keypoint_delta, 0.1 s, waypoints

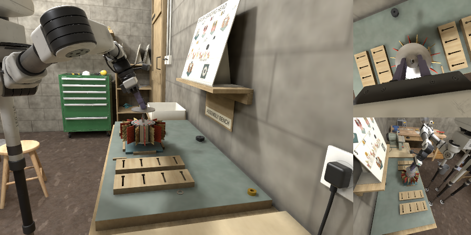R -133 166 866, 46 89 7, 14 0 -99, 29. Base. Camera 377, 1 24 97, 100 -3 0

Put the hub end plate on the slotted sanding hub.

R500505500505499471497499529 B501500500
